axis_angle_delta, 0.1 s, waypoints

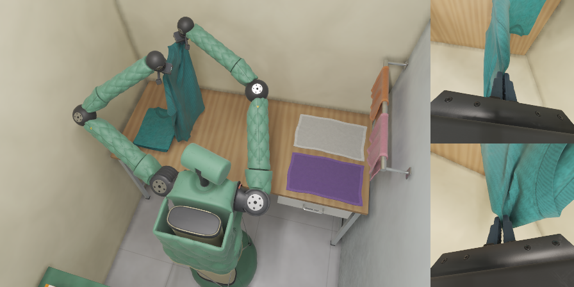R 837 355 1476, 36 36 -86, -65 76 4, 6. L 576 367 1496, 48 17 -86, -4 98 18, 2. Base. Camera -510 -339 2698, 49 22 -84, 27 -96 -10

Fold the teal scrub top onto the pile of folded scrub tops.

right position: 0.1 -2.8 -3.7; rotation: 0.17 -0.56 0.81 0.7; gripper: 0.7
left position: 0.1 -3.5 -4.0; rotation: -0.09 1.00 0.04 1.8; gripper: 0.0
base: 0.0 0.0 0.0
